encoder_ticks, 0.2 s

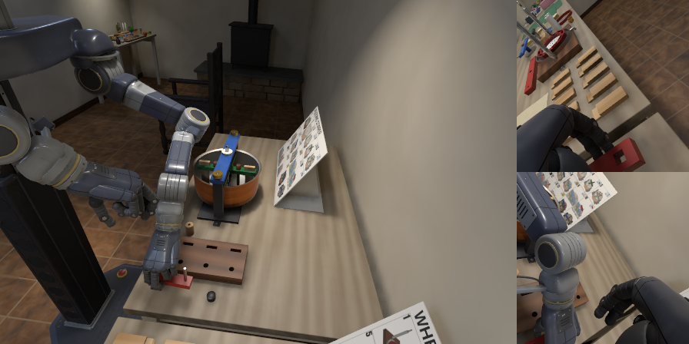R joints 69 65 -52 131 81 -98 14, 360 -201 313, 0 0 -100, 82 57 1, 44, tips 14 17 124, 24 76 125, 6 76 125, -10 40 66, -22 39 59. L joints 2 60 -91 78 70 -47 -15, 376 -169 68, 0 0 -100, -2 100 0, 23, tips 15 -26 125, 24 -64 126, 6 -64 125, -10 -40 60, -21 -40 54. Torso joints 630. Base. Camera 634 -543 696, -6 82 -57, 99 12 7
2832,2786,1454,3534,2972,930,2208,44,14,17,124,24,76,125,6,76,125,-10,40,66,-22,39,59,2075,2735,1013,2935,2849,1511,1873,23,15,-26,125,24,-64,126,6,-64,125,-10,-40,60,-21,-40,54,630,0,0,2048

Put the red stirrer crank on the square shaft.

2834,2782,1451,3535,2968,931,2205,44,14,17,125,24,76,125,6,77,125,-10,40,66,-21,39,58,2075,2748,1014,2943,2856,1504,1881,8,16,-41,121,23,-56,123,6,-58,123,-10,-41,58,-21,-41,53,632,0,0,2048
